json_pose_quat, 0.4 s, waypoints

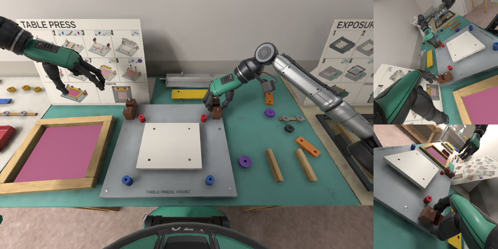R 497 -113 48, 0 1 -100, -2 100 1, 25, tips 15 28 124, 23 68 125, 6 68 125, -10 43 56, -22 42 51. L 481 323 156, 0 1 -100, -26 96 1, 89, tips 15 5 124, 24 -99 125, 6 -99 125, -10 -40 66, -21 -39 59. Base. Head 0 46. Camera 144 0 439, 57 0 -82, 0 -100 0
{"right": {"position": [0.497, -0.113, 0.048], "rotation": [0.001, 0.009, -1.000, -0.004], "gripper": 0.025, "thumb": [0.015, 0.028, 0.124], "index": [0.023, 0.068, 0.125], "middle": [0.006, 0.068, 0.125], "ring": [-0.010, 0.043, 0.056], "little": [-0.022, 0.042, 0.051]}, "left": {"position": [0.481, 0.323, 0.156], "rotation": [0.001, -0.133, 0.991, 0.003], "gripper": 0.089, "thumb": [0.015, 0.005, 0.124], "index": [0.024, -0.099, 0.125], "middle": [0.006, -0.099, 0.125], "ring": [-0.010, -0.040, 0.066], "little": [-0.021, -0.039, 0.059]}, "base": [0.000, 0.000, 0.000], "head": [0.001, 0.808]}

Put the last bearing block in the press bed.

{"right": {"position": [0.498, -0.113, 0.047], "rotation": [0.000, 0.009, -1.000, -0.004], "gripper": 0.028, "thumb": [0.015, 0.026, 0.124], "index": [0.023, 0.070, 0.125], "middle": [0.006, 0.070, 0.125], "little": [-0.021, 0.041, 0.051]}, "left": {"gripper": 0.088, "thumb": [0.015, 0.004, 0.124], "index": [0.024, -0.098, 0.125], "middle": [0.006, -0.098, 0.125], "little": [-0.021, -0.040, 0.059]}}
